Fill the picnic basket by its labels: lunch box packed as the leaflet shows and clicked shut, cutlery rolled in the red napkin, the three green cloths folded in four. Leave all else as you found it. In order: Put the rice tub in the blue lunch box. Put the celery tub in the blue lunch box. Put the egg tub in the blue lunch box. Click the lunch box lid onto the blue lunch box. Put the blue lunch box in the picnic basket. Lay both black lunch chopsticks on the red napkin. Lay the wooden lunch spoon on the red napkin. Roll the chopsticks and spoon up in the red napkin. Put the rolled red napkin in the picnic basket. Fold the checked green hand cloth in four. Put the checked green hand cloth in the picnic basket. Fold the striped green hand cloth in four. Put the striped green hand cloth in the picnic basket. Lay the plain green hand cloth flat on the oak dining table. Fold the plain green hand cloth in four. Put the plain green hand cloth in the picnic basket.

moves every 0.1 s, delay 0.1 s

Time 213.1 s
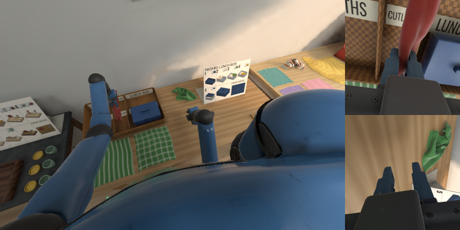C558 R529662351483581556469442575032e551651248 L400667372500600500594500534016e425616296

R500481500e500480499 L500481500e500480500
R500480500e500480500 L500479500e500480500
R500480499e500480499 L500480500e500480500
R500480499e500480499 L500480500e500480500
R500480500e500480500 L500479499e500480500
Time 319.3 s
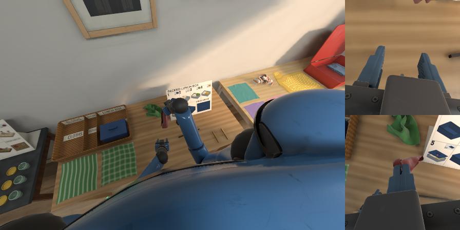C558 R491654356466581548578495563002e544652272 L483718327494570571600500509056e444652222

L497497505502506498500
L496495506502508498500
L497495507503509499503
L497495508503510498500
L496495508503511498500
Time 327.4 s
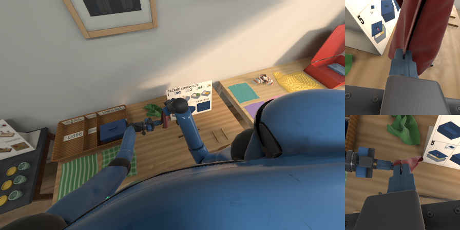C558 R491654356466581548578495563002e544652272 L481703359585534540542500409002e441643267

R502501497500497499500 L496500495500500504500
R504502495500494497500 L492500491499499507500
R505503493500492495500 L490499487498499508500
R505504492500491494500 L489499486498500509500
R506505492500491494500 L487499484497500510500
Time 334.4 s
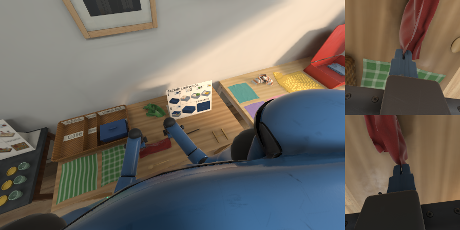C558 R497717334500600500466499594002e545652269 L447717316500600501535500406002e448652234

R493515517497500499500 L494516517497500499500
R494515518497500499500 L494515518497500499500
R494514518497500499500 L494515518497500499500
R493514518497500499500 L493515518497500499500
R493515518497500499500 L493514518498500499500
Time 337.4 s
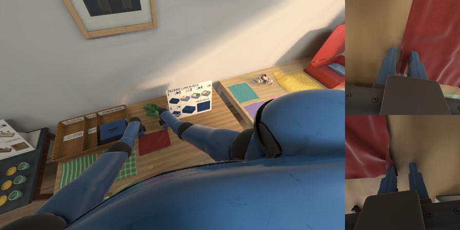C558 R486739364502600496466505594023e520636309 L437739345501600497534496406023e442633282

R496498510504500502503 L496498510503500501503
R498491505 L498491506
R500484501500500500505 L500484502500500500505
R501480499 L500480498
R500477499 L500477498
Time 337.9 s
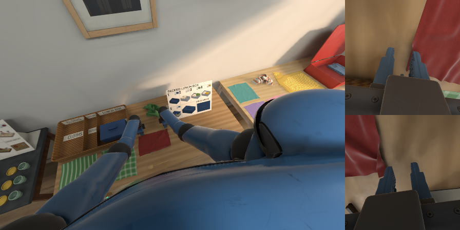C559 R485734367500600500466500594028e522637308 L435734349500600500534500406028e442634282

R500483499 L500483499
L500493500
R500500500
hold
hold
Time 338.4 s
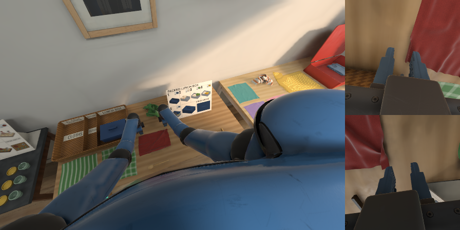C558 R485729367500600500466500594028e524640304 L435729349500600500534500406028e442638276

R504497496 L502497494
R511494491501500500503 L505494485
R517492486 L508491476
R521491483 L510489471501500501503
R525490481 L511488467
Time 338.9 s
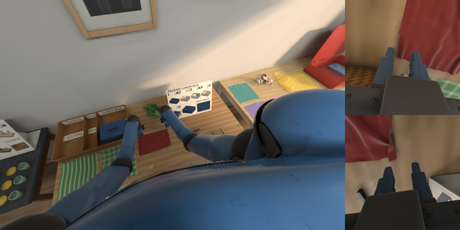C558 R490726363500600500466500594031e529644298 L438726341500600500535500406028e444643267

R527489480 L511487465
R527489480 L511486464
R528489479 L511486463499500499504
R527489480 L511487464
R525490481499500499503 L511488467
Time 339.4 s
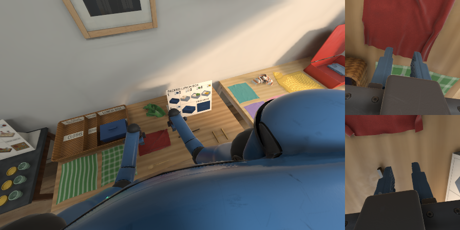C558 R507719351499600501466499594031e542651279 L444718320500600500535500406032e447652240

R521492483 L510490471
R518493487500500500500 L508492476
R512495492 L505494485
hold
L500500499
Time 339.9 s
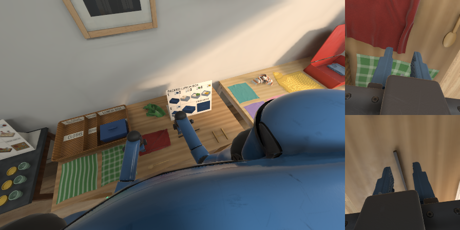C558 R515716345500600500466499594034e546652271 L448714310500600500535500406032e447653230

hold
hold
R500500499
hold
hold
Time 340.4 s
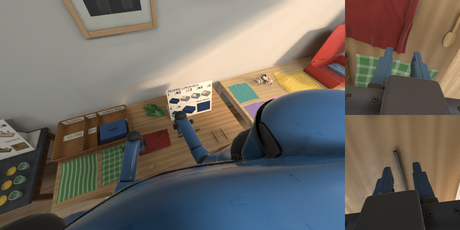C558 R515716345500600500466500594034e546652271 L448714309500600500535500406032e447653229

hold
R501500500 L501501499
R506504502 L506504493
R513509503500499500497 L512507486
R518512503 L518509480
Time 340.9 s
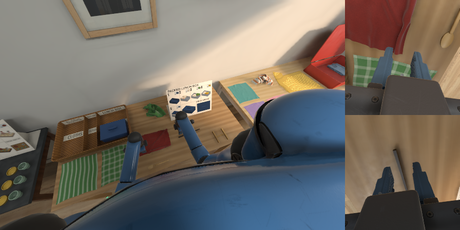C558 R517718345500600500466500594034e546652271 L450715307500600500535500406032e448653228

R521514503500499500500 L522511476500500500497
R523515505 L524513473
R524516505500499499497 L524514472
R523515505 L523513474
R522514505501499500500 L522512476
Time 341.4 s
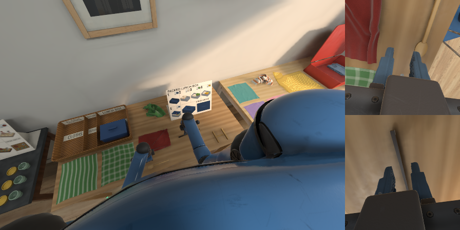C558 R529726348500600499464501593029e547652272 L462722293500600500535500406029e445652217

R519512504501498500500 L519511479
R514510503 L515508483500500500500
R508505502 L509504490
hold
hold
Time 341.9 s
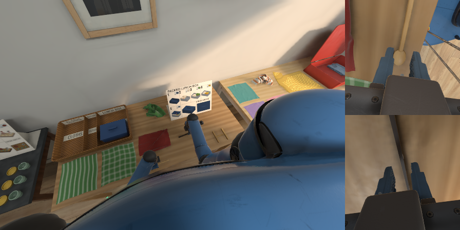C558 R536731349500600500462500593029e547652273 L470726285500600500535500406029e441651212

R499500500
R500501500500500500497 L500501500
R500505500 L499508500
R500510500 L499516500500500500497
R500515500 L498522499
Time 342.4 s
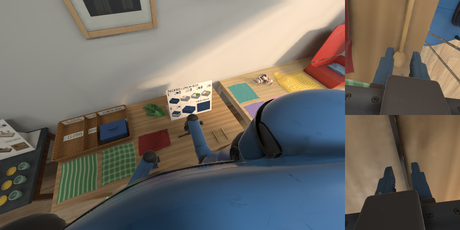C558 R536733349500600500462500593027e547652273 L470729285500600500535500406029e442651212

R500517500 L498525499
R500515500 L498523500
R500512500 L498518500
R500507500 L499510499
R500501499500500500497
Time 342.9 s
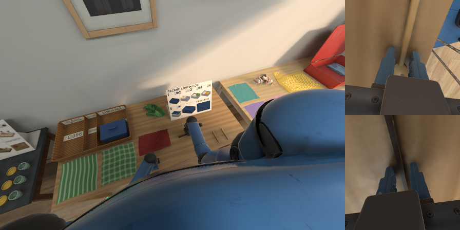C558 R536741349500600500462500593026e547652276 L469741284500600500535500406026e443652215

hold
hold
R500500500 L500500500
hold
hold
R500500500500500500497 L500500500500500500497
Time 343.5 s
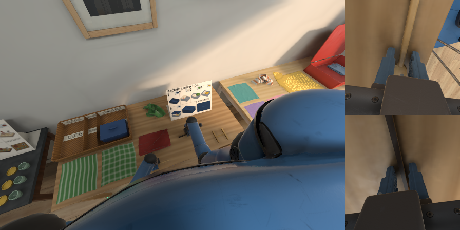C558 R536741349500600500462500592023e547652276 L469741284500600500535500406026e443652215

hold
hold
L500499500500500500497
R500500500500500500497
L500500500500500500497
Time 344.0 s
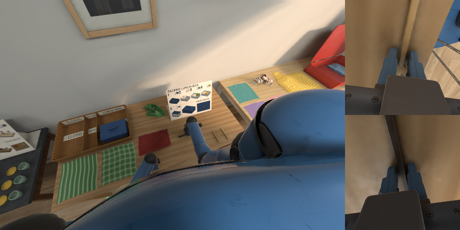C558 R536741349500600500462500593020e547652276 L469741284500600500535500406020e443652215

R500499500500500500497
L500500500500500500496
hold
R500500500500500500497 L500500500500500500497
hold
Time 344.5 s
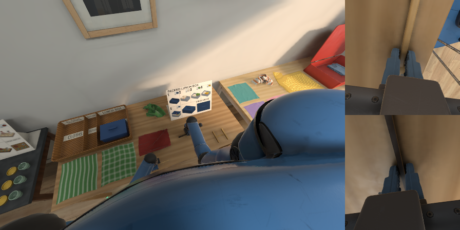C558 R536741349500600500462500593014e547652276 L469741284500600500535500406013e443652215

R500500500500500500497
hold
R500500500500500500497 L500499499500500500497
hold
L500500500
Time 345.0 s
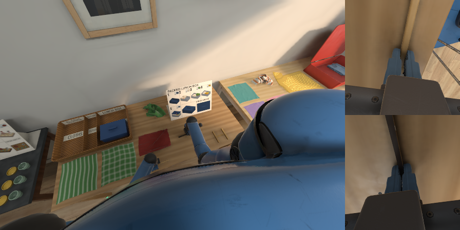C558 R536741349500600500462500592006e547652276 L469741284500600500535500406010e443652215

hold
hold
hold
R497493499 L499494499
R493486499 L498488499
R491485498 L496488499
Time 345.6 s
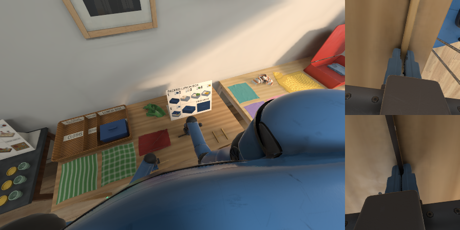C558 R535739349500600500462500592006e547652275 L469739284500600500535500406009e443652214

R489487497 L495490499
R485491497500501500500 L493492499500501500500
R480495496500502500500 L490494499
R475498495500502500500 L486496499500501500500
R471499493499502500500 L483497499
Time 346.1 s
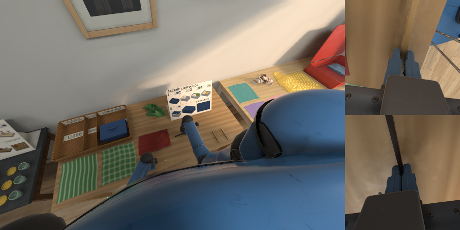C558 R527734347500600500464500593006e546652273 L464734284500600500534500406009e443651211

R466499492500503501500 L481497498500501500500
R463499491500503501500 L480496498
R460500491500503500500 L479496498500502500500
R458499491500504500500 L477496498
R457499490500504501500 L476496499500501501500
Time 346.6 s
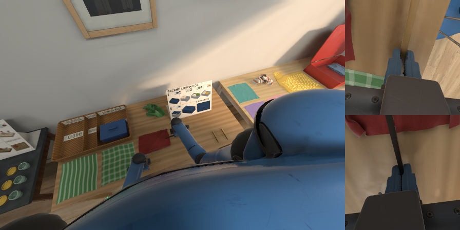C558 R506734343501600500469500595006e543652275 L453733283501600500531500405009e445650207

R457499490499503501500 L476496499500502501500
R457499491499503501500 L476496498
R457499491500503501500 L477496498500501500500
R459499491500503500500 L478497498500502500500
R462499491500503500500 L479497499
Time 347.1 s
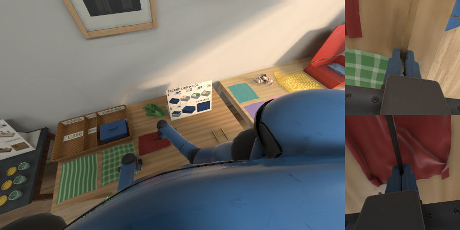C558 R480733337501600500476500597006e532650282 L439730282501600500528500404009e451650206

R466499492500503501500 L481497499500501501500
R469500493500503501500 L483497499500501501500
R474500494 L486497499
R480501495500501500500 L489498499
R486503497 L493499499500501500500
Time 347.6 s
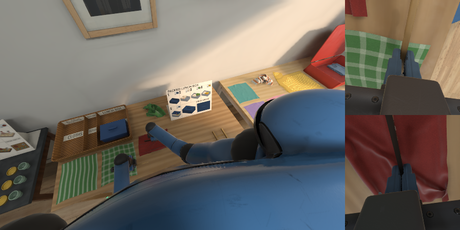C558 R465734333500600500480500598006e524647285 L431729281500600500527500404009e454650207

R491504498 L497499500
R495506498 L499499500500500501500
R496507500
R497508500 L500500500
R497508499
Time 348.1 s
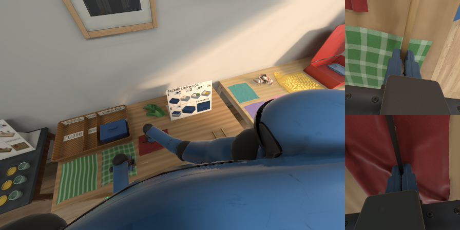C558 R461737332500600500480500598006e519645288 L429729281500600500526500403009e454650207

R497508499
R498507499
R499504500
hold
R500499500
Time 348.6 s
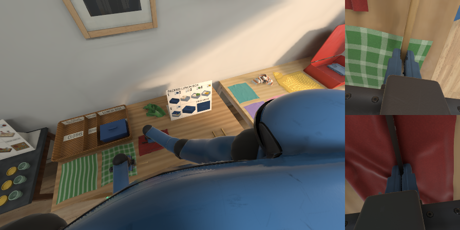C558 R460741332500600500480500598006e516643290 L429729281500600500526500403009e454650208

hold
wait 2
R500500500500501500505
hold
R500500500500500500508
hold
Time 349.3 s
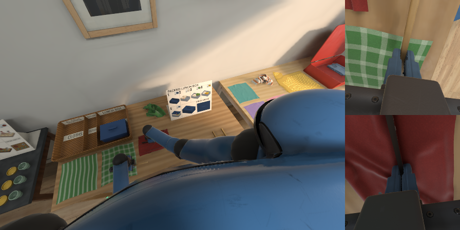C558 R460740332500600500481500598006e516643290 L429729281500600500526500403009e454650208

hold
hold
hold
R500498500
R500497500
R500496500
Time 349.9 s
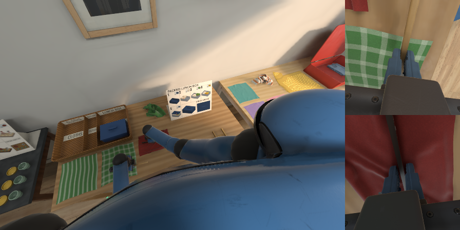C558 R460740332500600500481500598014e516643289 L429729281500600500526500403009e454650208

R500496500
hold
R500499500
hold
hold
R500500500500500500497
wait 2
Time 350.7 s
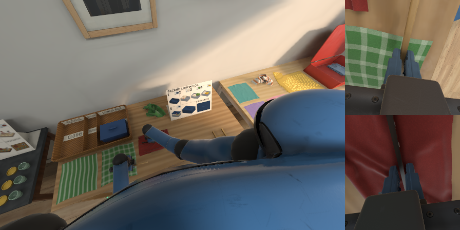C558 R460739332500600500481500598014e516643289 L429729281500600500526500403009e454650208

R500499499
R500499499500500500497
hold
R501500500500500500497
hold
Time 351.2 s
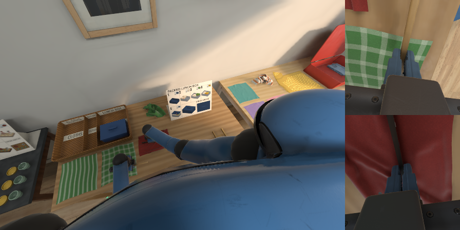C558 R460739332500600500481500598006e517643289 L429729281500600500526500403009e454650208

R500500499
R500500499499500500507
hold
R500500500500500500500
hold
hold
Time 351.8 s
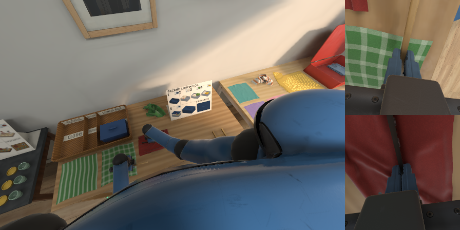C558 R460739332500600500481500598006e517643289 L429729281500600500526500403009e454650208

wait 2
R500499501
R500498502
R499498505
R498499508
R498500510
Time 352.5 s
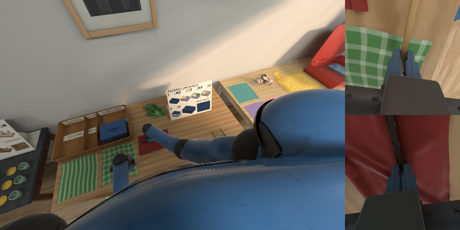C558 R460738333500600500481500598006e516643290 L429729281500600500526500403009e454650208

R499501509
R499502506
R499503502
R500503500
R500502500
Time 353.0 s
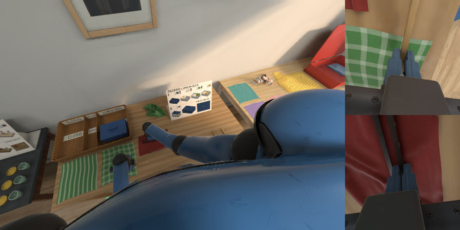C558 R459740336500600500481500598006e513640293 L429729281500600500526500403009e454650207

R500501500
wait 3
R500500500500500500510
hold
R500500501500500500506
hold
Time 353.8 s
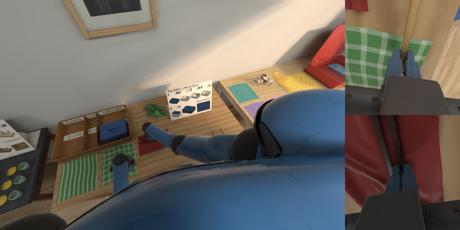C558 R459740337500600500481500598013e512640294 L429729281500600500526500403009e454650208

hold
hold
R500497500
R501492500
R501489500
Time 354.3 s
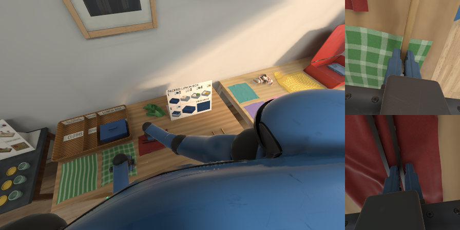C558 R459739337500600500481500598012e514641293 L429729281500600500526500403009e454650207

R501489500
R501492500
R500496500
R500499500
hold
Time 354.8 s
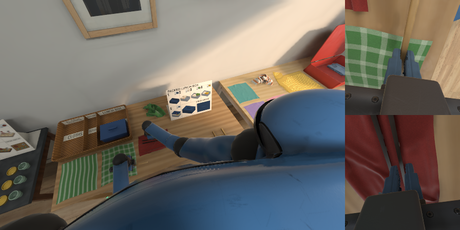C558 R459735337500600500481500598012e515642292 L429729281500600500526500403009e454650208

hold
R509497504500499500503 L506500508
R518494510500499500506 L511500517
R524493514500499500500 L515501524500501500500
R528492516500499500504 L518502528
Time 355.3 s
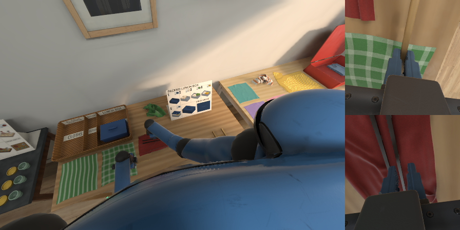C558 R465733340500600500480500598018e519644291 L432729286500600500526500403009e452651210

R531491517500498500500 L520502530500501499500
R533490519500498500504 L522502533500502499500
R534489520500498500500 L523502536
R534490519500498500504 L524502537500501500500
R532491518 L524502538500502500500
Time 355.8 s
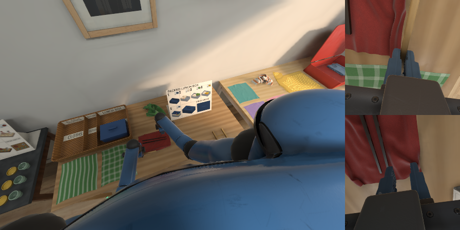C558 R484727351499600500476500597030e530647289 L445731307500600500523500403009e448653229

R530491517500499499500 L524502538
R525492514 L523501536501501499500
R519494510501499500500 L522501534501501499500
R510497505 L520502531500501500500
R503499501500499499503 L518501528500501500500
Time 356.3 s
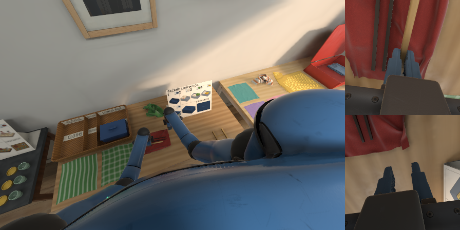C558 R496724358499600500474500597030e534648289 L457732325500600500521500402009e449650246

L516501524
L513501519500501500500
R500500500 L507500511
hold
hold
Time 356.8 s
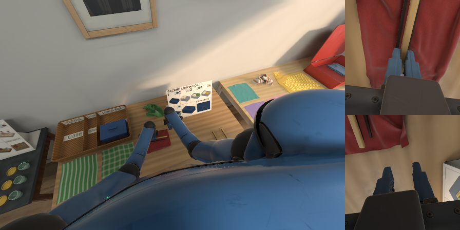C559 R496724358500600500474500596033e534648290 L463733335500600500519500402009e453646261

hold
hold
hold
L500503500
L500507500
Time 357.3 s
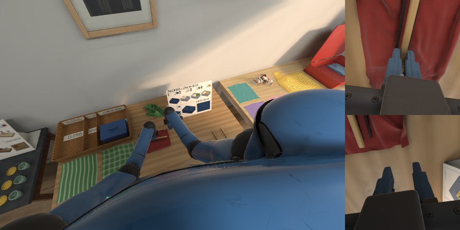C558 R496724358500600500474500596033e534648290 L463733335500600500520500402009e453646261

L500510500
L500510500
L500509501
L500508501
hold
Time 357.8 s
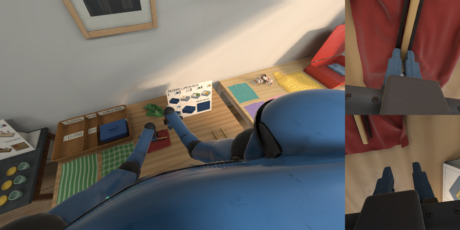C558 R496724358500600500474500596033e534648290 L463738335500600500520500402009e453645264

L500501500501500500505
hold
hold
hold
L500500499499500500506
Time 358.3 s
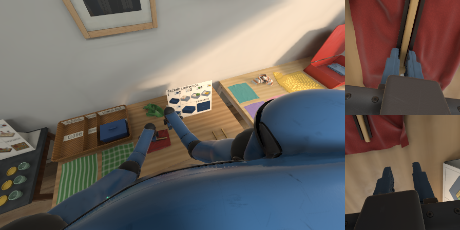C558 R496724358500600500474500596033e534648290 L463739335500600501520501402014e453644264

hold
hold
hold
L500492500
L499485500501500500503
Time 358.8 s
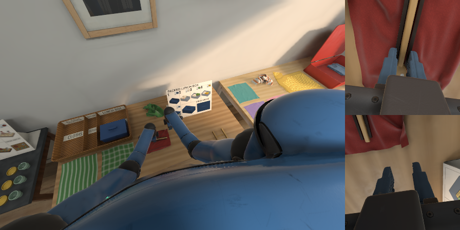C558 R496724358500600500474500596033e534648290 L463739335500600500520500402020e453644264

R499500499 L497484500
R498500499 L494486500
R496500499 L490489501
R493501498 L485493502499499500503
R490502498 L480494503499497500500
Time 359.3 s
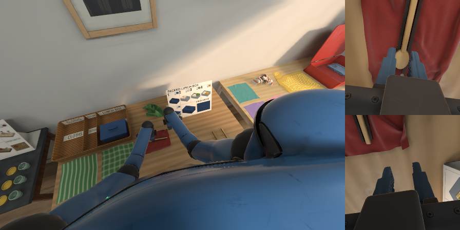C558 R494724357500600500474500596033e534648290 L458731335500600500520500402026e451646260

R489502497 L476494505500497500500
R487502497 L473495504500497500500
R486502497 L472495504500496500504
R487502497 L472495504500497500500
R488502496 L474495505500497500500
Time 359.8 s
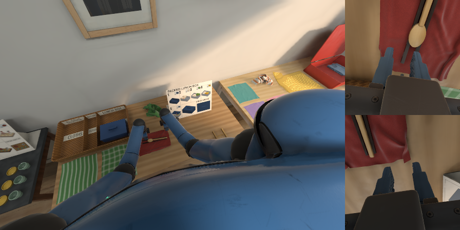C558 R488726356500600500474500596033e531647292 L444728338500600500526500404030e446646261

R490502497 L477495504500497500500
R491501498 L480496503
L489498502500499501500
R499500499 L497499501
hold
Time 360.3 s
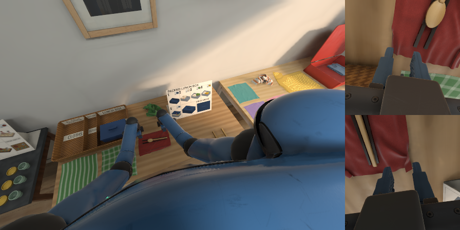C558 R484726355500600500474500596033e529646292 L436726339500600500530500404030e444645263

hold
R500505501500500500497 L499505500
R500511502 L497511501
R501515502 L495515503
R501517503 L495518503500500500497
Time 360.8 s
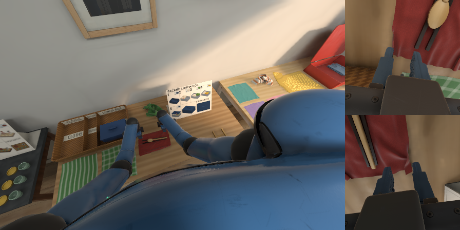C558 R484730355500600500474500596031e528646293 L435730340500600500529500404030e443644265

R501518503 L495518503
R502518502 L495518503
R501516502 L496516503
R501512501 L497512502
R500506501500500500497 L498506501
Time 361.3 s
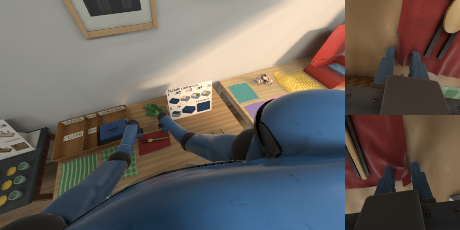C558 R485739356500600500474500596030e525643298 L432740341500600500529500404027e441640273

hold
hold
hold
hold
hold
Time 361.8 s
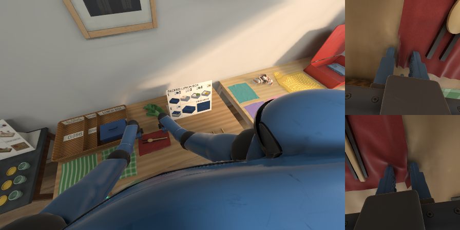C558 R485740357500600500474500596027e524642300 L432740342500600500530500404027e441638275

R500500500500500500490 L500500500500500500492
R500500500500500500490
R500500500500500500504
hold
hold
